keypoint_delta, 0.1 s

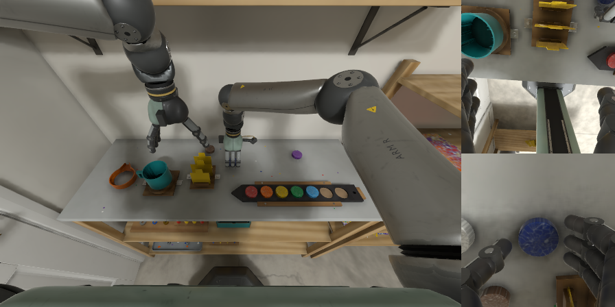R 9 534 460, 0 100 -1, 0 -1 -100, 56, tips 0 -38 145, 23 36 146, 0 36 146, -23 36 146. L -149 312 328, 0 100 0, 100 0 0, 126, tips 0 76 145, 23 -74 147, 0 -74 147, -23 -74 147. Base. Camera 567, 0 74 68, 100 0 0

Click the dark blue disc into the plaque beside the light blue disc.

R500511500500500493500500508t500503500i500499500m500499500r500499500 L500500500500500500500500500 B500500500
